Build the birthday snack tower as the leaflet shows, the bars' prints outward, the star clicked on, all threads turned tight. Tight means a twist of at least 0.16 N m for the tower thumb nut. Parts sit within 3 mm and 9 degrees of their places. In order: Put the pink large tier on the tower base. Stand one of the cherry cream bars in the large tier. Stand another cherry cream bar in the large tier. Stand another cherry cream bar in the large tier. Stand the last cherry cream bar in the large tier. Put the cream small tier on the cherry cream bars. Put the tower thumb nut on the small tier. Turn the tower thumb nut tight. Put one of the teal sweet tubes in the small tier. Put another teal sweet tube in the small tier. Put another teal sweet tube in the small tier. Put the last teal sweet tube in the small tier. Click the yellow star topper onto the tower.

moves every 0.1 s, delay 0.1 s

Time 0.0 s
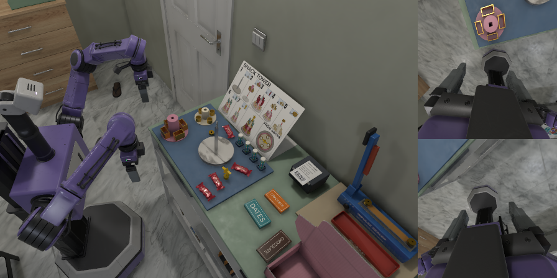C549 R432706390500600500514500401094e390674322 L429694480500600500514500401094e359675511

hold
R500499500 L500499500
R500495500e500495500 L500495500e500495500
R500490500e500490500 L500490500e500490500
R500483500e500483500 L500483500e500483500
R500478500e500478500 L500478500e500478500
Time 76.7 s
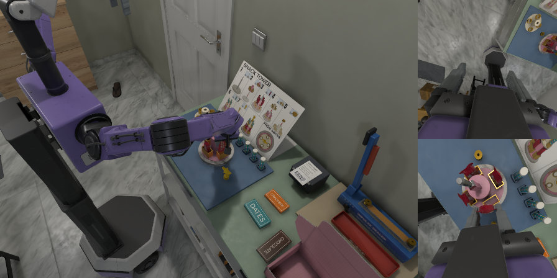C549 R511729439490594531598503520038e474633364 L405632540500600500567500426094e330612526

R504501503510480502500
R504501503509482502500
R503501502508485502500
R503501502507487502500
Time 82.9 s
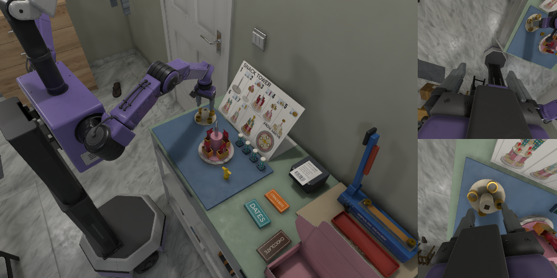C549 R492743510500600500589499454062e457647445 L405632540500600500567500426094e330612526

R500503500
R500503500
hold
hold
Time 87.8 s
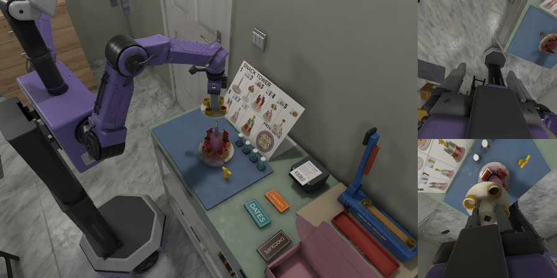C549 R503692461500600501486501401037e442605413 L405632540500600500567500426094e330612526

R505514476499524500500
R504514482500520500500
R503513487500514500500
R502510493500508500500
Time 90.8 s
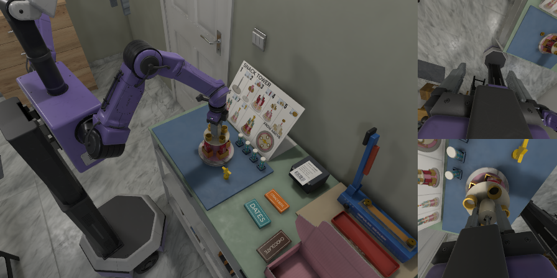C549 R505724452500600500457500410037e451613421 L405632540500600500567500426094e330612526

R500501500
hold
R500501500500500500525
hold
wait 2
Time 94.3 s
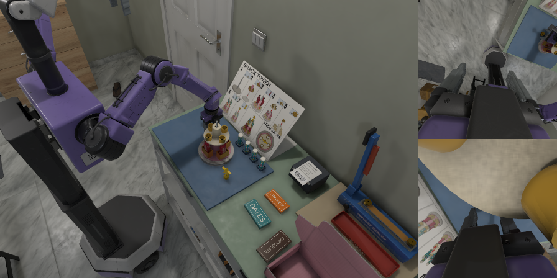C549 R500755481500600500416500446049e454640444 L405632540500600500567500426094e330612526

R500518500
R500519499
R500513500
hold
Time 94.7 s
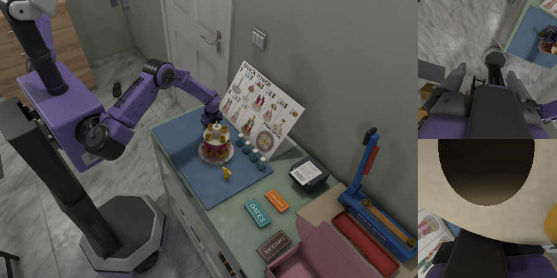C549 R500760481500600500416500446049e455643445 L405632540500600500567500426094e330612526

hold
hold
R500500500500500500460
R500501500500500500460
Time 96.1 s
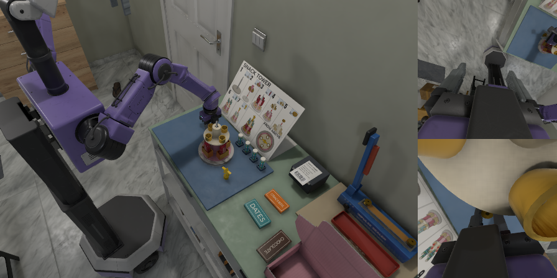C549 R499753480500600501417501445027e453637443 L405632540500600500567500426094e330612526

R478432478499489501500
R480432474499488501500
R485433470500486501500
R491434465499485501500
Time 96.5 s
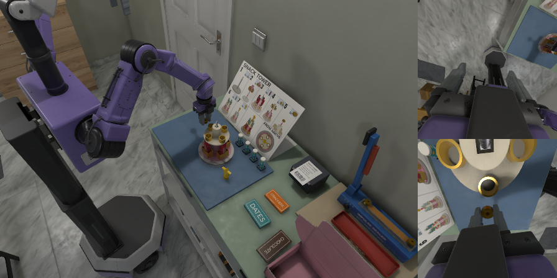C549 R492730473501600500424501435027e444620435 L405632540500600500567500426094e330612526

R500438460499482501500
R510443457499480500500
R526455459499478500500
R538467463500478500500
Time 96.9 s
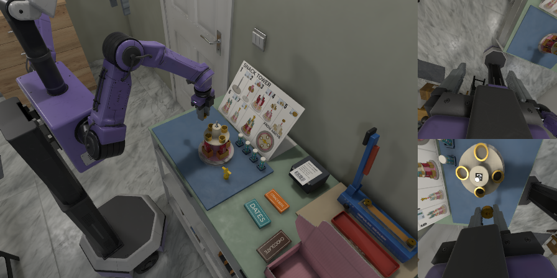C549 R492711461501600500438501422027e438607421 L405632540500600500567500426094e330612526

R540482473499481501500
R535492482499486500500
R523500491499492500500
R512503496
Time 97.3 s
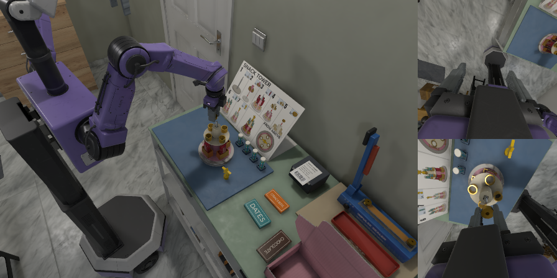C549 R504705453500600500454500411027e444606412 L405632539500600500567500426094e330612526

R504503499
R501503499
R500503500
hold
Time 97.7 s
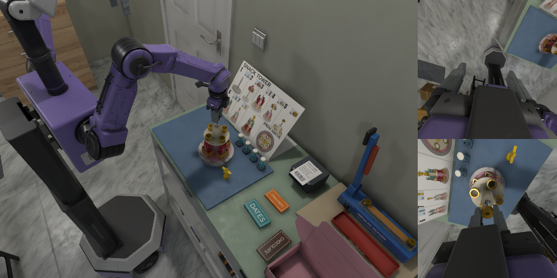C549 R505705452500600500456500410027e446607412 L405632540500600500567500426094e330612526

R500502500
hold
hold
hold
R499501500
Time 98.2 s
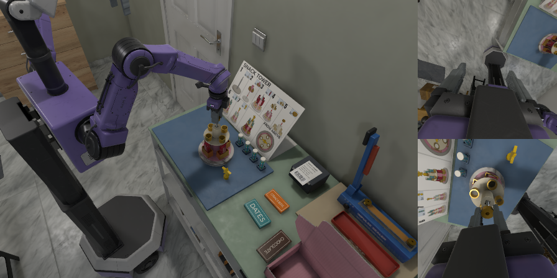C549 R505706452500600500456500410027e446607412 L405632540500600500567500426094e330612526

R499504500
R499506500
R499507500
R500507500
R500508500
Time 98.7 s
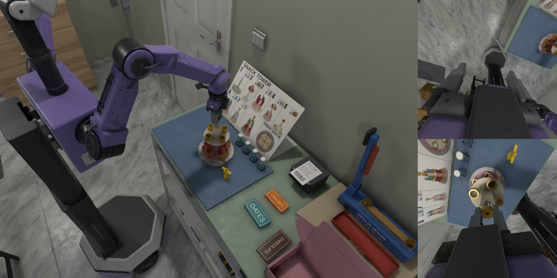C549 R505708452500600500456500410027e447607413 L405632540500600500567500426094e330612526

R500508500
R500508500
R500507500
R500507500
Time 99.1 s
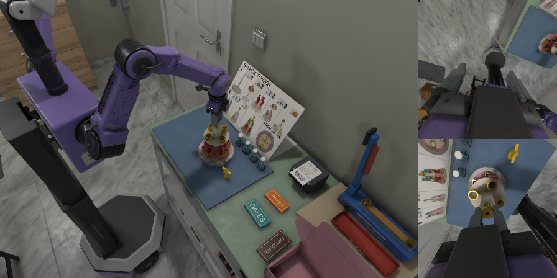C549 R505710452500600500456500410027e448608414 L405632540500600500567500426094e330612526

R499508500
R500508500
R500508500
R500507500
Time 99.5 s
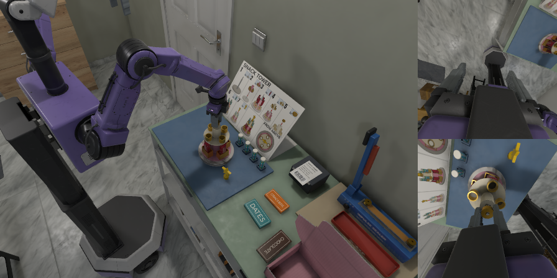C549 R505713452500600500456500410027e448609414 L405632540500600500567500426094e330612526

R500507500
hold
R500500500
hold
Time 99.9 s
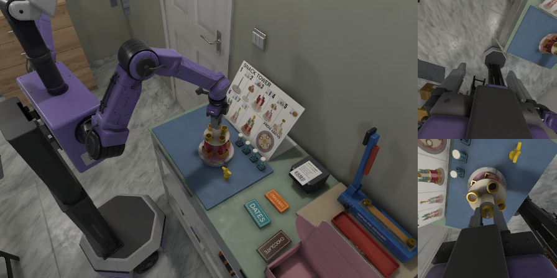C549 R505715452500600500456500410027e449609415 L405632540500600500567500426094e330612526

hold
hold
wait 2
R500500500500502500500
R500500500500511500500
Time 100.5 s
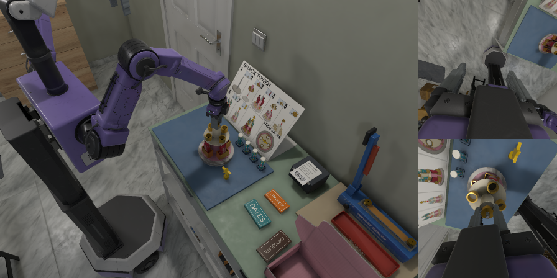C549 R505715452500600500456500410027e449609415 L405632540500600500567500426094e330612526

R500500501500524500500
R500500501500542500500
R500500501500557500500
R500500501500568500500
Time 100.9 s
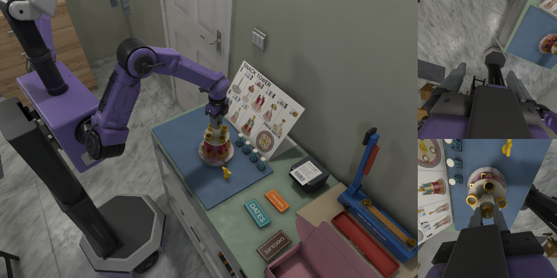C549 R505715452500600500439500421027e448610417 L405632540500600500567500426094e330612526

R500500500500572500500
R500500500500574499500
R500500500500573499500
R500500500500564500500
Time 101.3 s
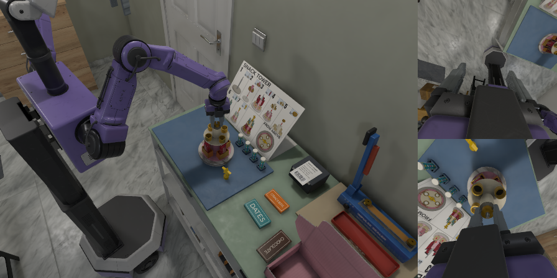C549 R505715452500600500400500494027e442611425 L405632540500600500567500426094e330612526

R500500500500551500500
R500500500500533500500
hold
hold
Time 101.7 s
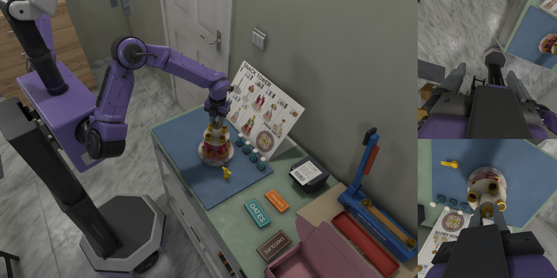C549 R505715452500600500411500545027e439614431 L405632540500600500567500426094e330612526

hold
hold
hold
R499500500500500500510
R499500500500500500509
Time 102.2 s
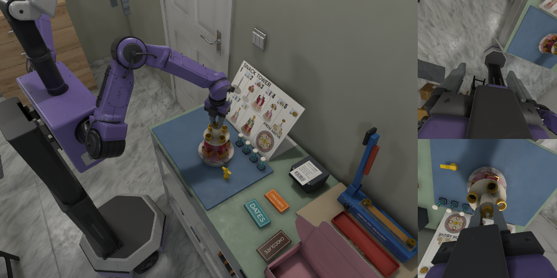C549 R505715452500600500412500548027e438614431 L405632540500600500567500426094e330612526

hold
hold
R500500500500498500500
R501500500500489500500
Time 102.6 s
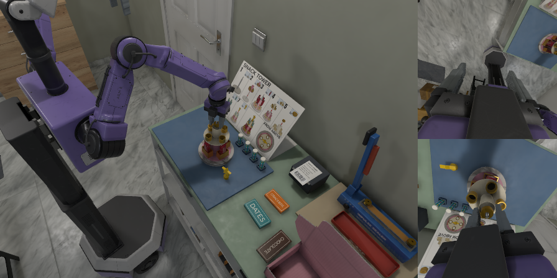C549 R505715452500600500412500548036e438614431 L405632540500600500567500426094e330612526

R501500500500476500500
R500500500500458500500
R500500500500443500500
R500499500500433500500
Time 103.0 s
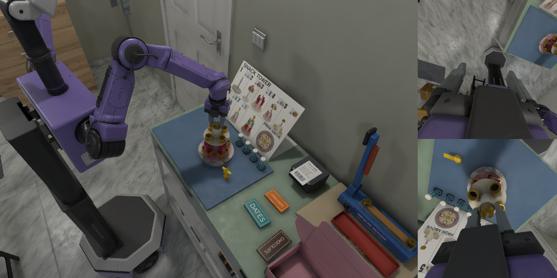C549 R505715452500600500402500522036e439613430 L405632540500600500567500426094e330612526

R500499500500428500500
R500499500500426500500
R500500500500426500500
R500500500500426500500
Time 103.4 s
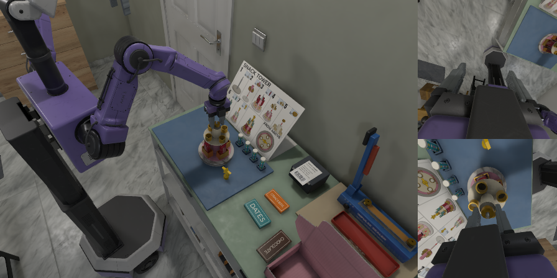C549 R505715452500600500415500448036e444611423 L405632540500600500567500426094e330612526

R500500500500426500500
R500500500500426500500
R500500500500426500500
R500499500500426500500e524503465
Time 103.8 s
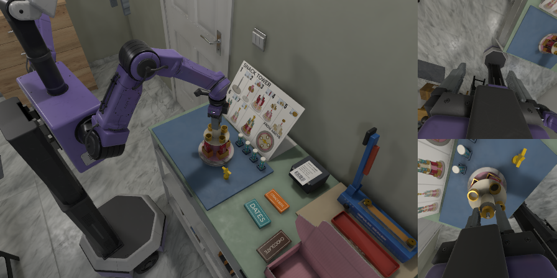C549 R505715452500600500478500402036e450610414 L405632540500600500567500426094e330612526

R500499500500425500500
R500499500500425500500
R500500500500425500500
R500500500500426500500
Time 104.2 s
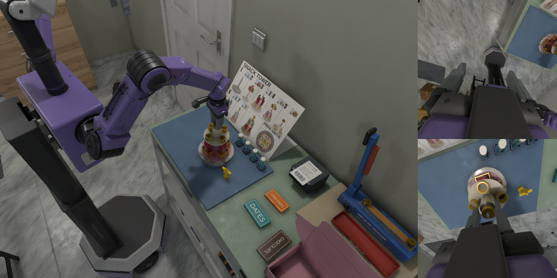C549 R505715452500600500555500417036e457611403 L405632540500600500567500426094e330612526

R500500500500426500500
R500500500500426500500
R500500500500426500500e523521470
R500500499500426500500
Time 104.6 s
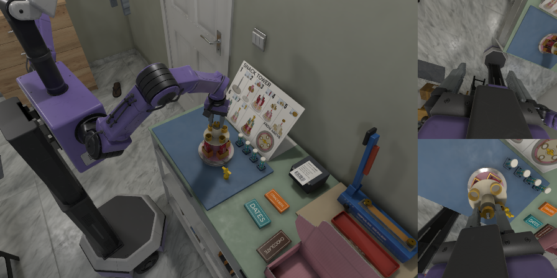C549 R505715452500600500598500482036e464615394 L405632540500600500567500426094e330612526

R501500499500426500500
R501499499500426500500
R500500500500426500500
R500500500500426500500e518526479
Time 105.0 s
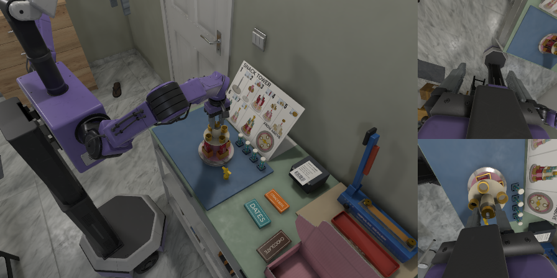C549 R505715452500600500581500559036e471622385 L405632540500600500567500426094e330612526

R500500500500428500500
R501500500500437500500
R501500500500450500500
R500500500500468500500
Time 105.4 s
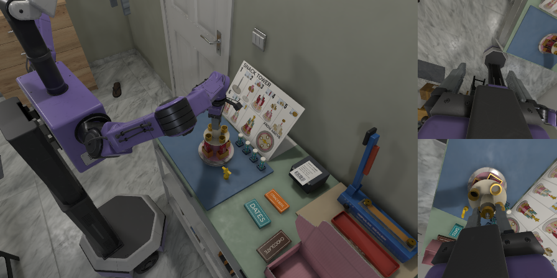C549 R505715452500600500519500598036e476629380 L405632540500600500567500426094e330612526

R500499500500483500500
hold
hold
hold
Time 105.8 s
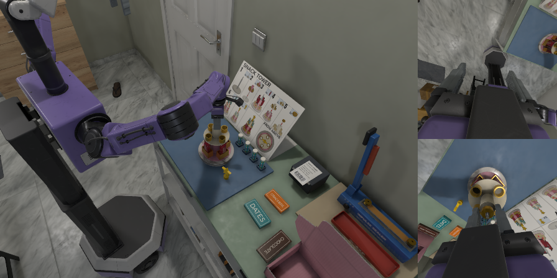C549 R505715452500600500499500600036e477632378 L405632540500600500567500426094e330612526

R500500500500500500488
hold
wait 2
R499500500500502500496
R499500500500511500500
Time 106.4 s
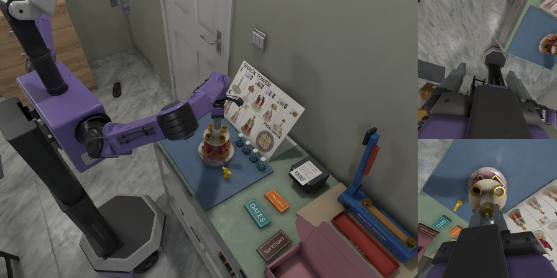C549 R505715452500600500498500600026e477632378 L405632540500600500567500426094e330612526

R499500500500523500500
R500500500500541500500e494489506
R500500500500556500500
R500500500500566500500
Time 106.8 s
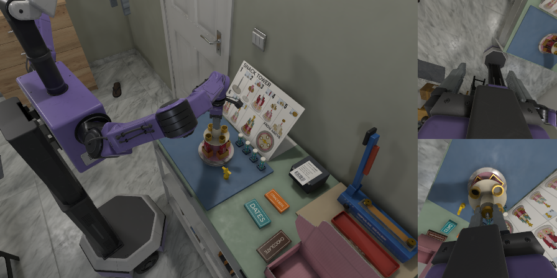C549 R505715452500600500512500599026e476630379 L405632540500600500567500426094e330612526

R500500500500571500500
R500500500500573500500e483476520
R500500500500574500500
R500500500499574500500
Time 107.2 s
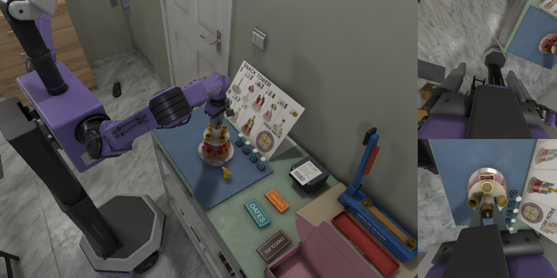C549 R505715452500600500579500561025e472623384 L405632540500600500567500426094e330612526

R500500500499573500500
R500500500499573500500e479481528
R500500500499573500500
R500500500500574500500
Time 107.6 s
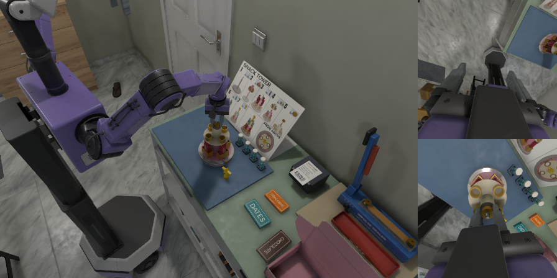C549 R505715452500600500599500486025e466616392 L405632540500600500567500426094e330612526

R500500500500574500500
R499500500500574500500
R499500500500573500500
R499500500499573500500e479493530
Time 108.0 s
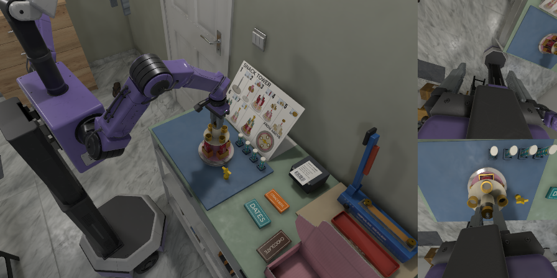C549 R505715452500600500559500419025e459612402 L405632540500600500567500426094e330612526

R499500500499573500500
R499500500500573500500
R499500500500573500500
R499500500500573500500
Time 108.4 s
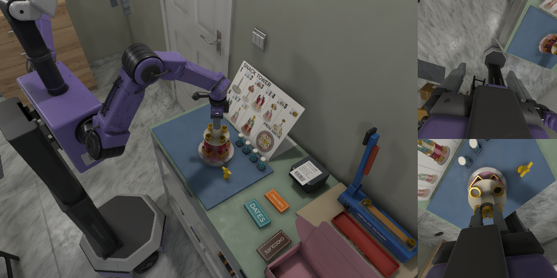C549 R505715452500600500494500400025e452610411 L405632540500600500567500426094e330612526

R499500500499573500500
R499500500499573500500
R499500500499573500500
R499500500500573500500
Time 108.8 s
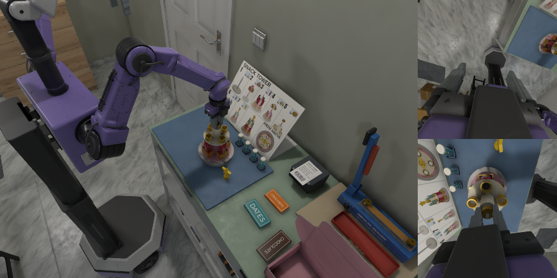C549 R505715452500600500419500442025e445610420 L405632540500600500567500426094e330612526

R500500500500574500500
R500500501500574500500
R500500501499572500500
R500500501499562500500
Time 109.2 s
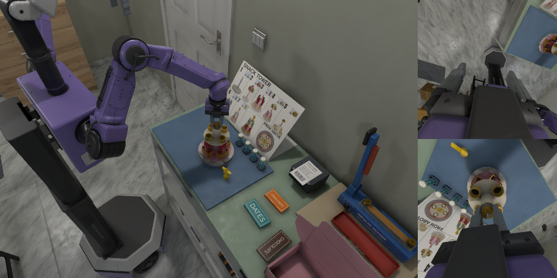C549 R505715452499600501402499518025e440613428 L405632540500600500567500426094e330612526

R500500501499549499500e493505511
R500500500500532499500
hold
R500500500500507500500
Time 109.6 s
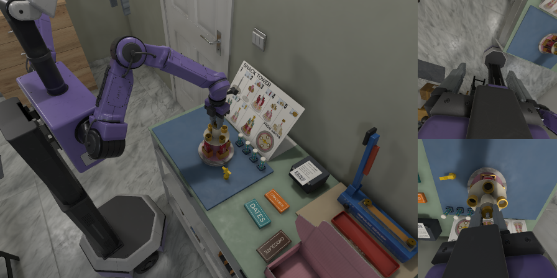C549 R505715452500600500428500569025e437615433 L405632540500600500567500426094e330612526

hold
hold
hold
R500500500500500500510
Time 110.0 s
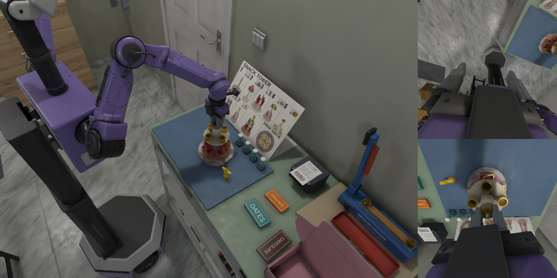C549 R505715452500600500432500574025e437614433 L405632540500600500567500426094e330612526

hold
hold
R500500500
R500500500500498500500
R500500500500489500500
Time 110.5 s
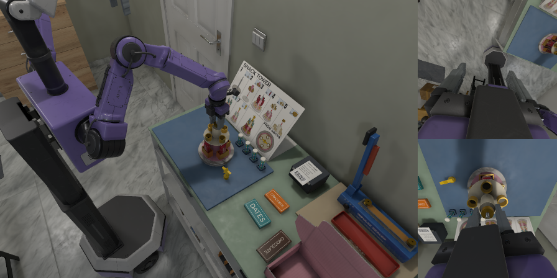C549 R505715452500600500432500574035e437614433 L405632540500600500567500426094e330612526

R500500500500476500500
R500500500500457500500
R500500500500442500500
R500500500500431500500
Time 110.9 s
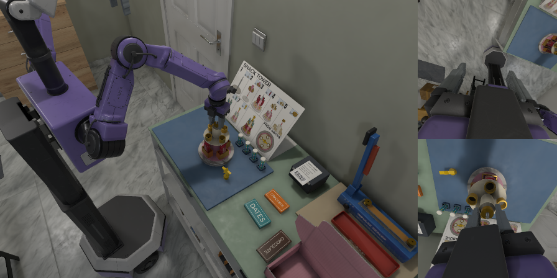C549 R505715452500600500414500552035e438614431 L405632540500600500567500426094e330612526

R500500500500426500500
R500500500500425500500
R500500500500424500500
R500499500500424500500
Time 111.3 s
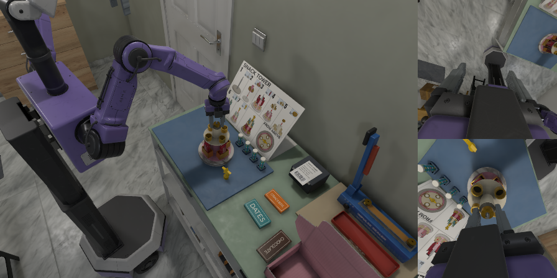C549 R505715452500600500401500486035e443611424 L405632540500600500567500426094e330612526

R500499500500424500500
R500499500500424500500
R500500500500424500500
R500500500500424500500
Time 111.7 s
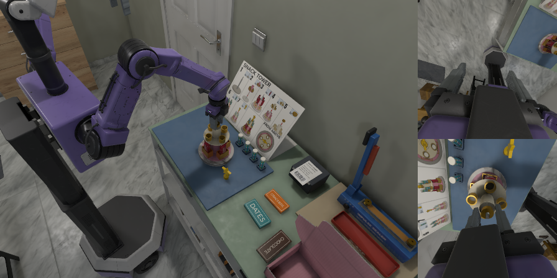C549 R505715452500600500452500413035e449609416 L405632540500600500567500426094e330612526

R500500500500424500500e524505465
R500500500500424500500
R500500500500424500500
R500500500500424500500
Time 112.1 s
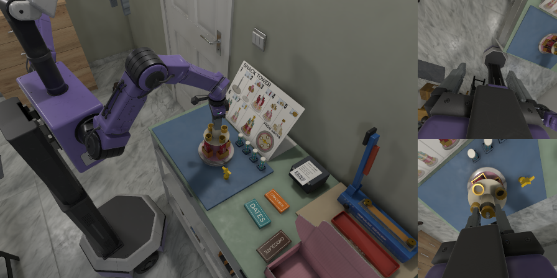C549 R505715452500600500531500405035e456610405 L405632540500600500567500426094e330612526

R500500500500424500500
R500500500500424500500
R501499500500424500500e524519469
R501499500500425500500
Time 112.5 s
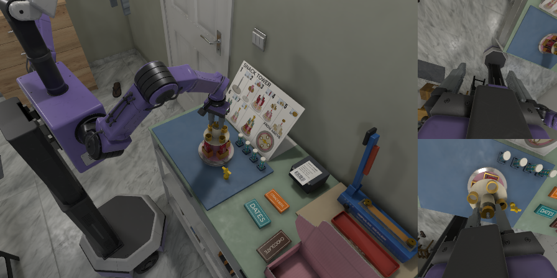C549 R505715452500600500591500459035e463614395 L405632540500600500567500426094e330612526

R501500500500425500500
R500500500500425500500e521525473
R500500500500424500500
R500500500500424500500
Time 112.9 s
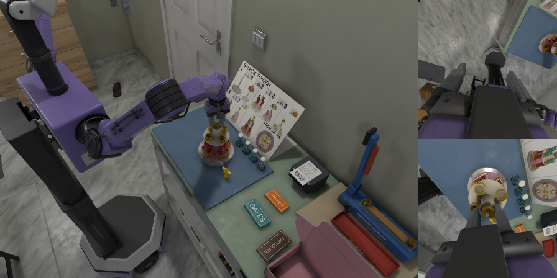C549 R505715452500600500592500538035e470621386 L405632540500600500567500426094e330612526

R501500500500424500500
R501500500500424500500
R500500499500426500500e514526483
R500499499501436500500
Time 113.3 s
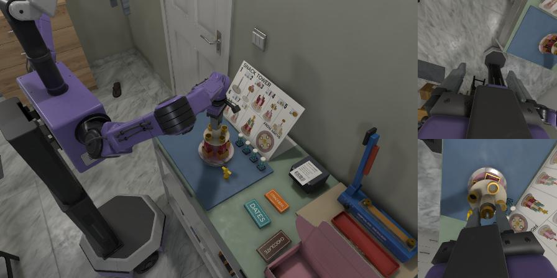C549 R505715452500600500535501594035e476629380 L405632540500600500567500426094e330612526

R500500499501449500500
R500500500500467500500
R500500500
hold
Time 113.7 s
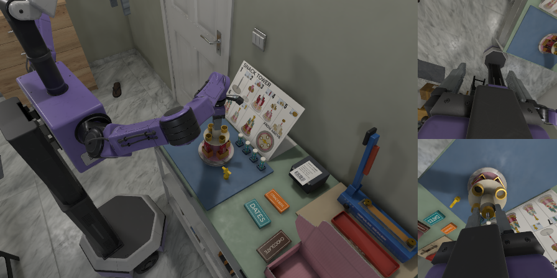C549 R505715452500600500482500598035e479635376 L405632540500600500567500426094e330612526

hold
hold
R500500500501500500488
hold
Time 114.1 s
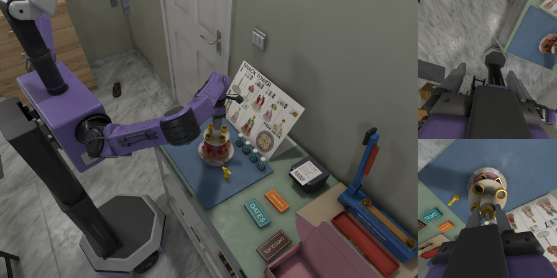C549 R505715452500600499478500598035e479635376 L405632540500600500567500426094e330612526

hold
hold
R500500500500502500500
R500500500500511500496
R500500500500524500500
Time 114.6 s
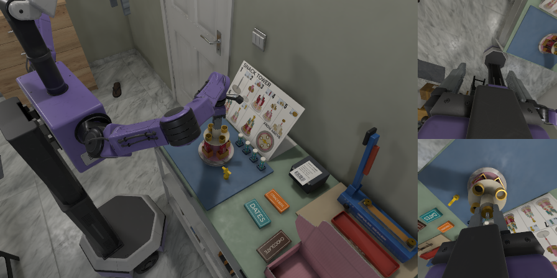C549 R505715452500600500479500598027e479635376 L405632540500600500567500426094e330612526

R500500500500543500500
R500500500500559500500e491482510
R500500500500569500500
R500500500499574500500
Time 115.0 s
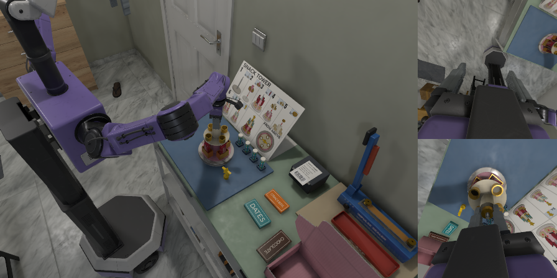C549 R505715452500600500525500597027e477632378 L405632540500600500567500426094e330612526

R500500500499575500500e485475518
R500500500499576500500
R500500500500576500500
R500500500500577500500
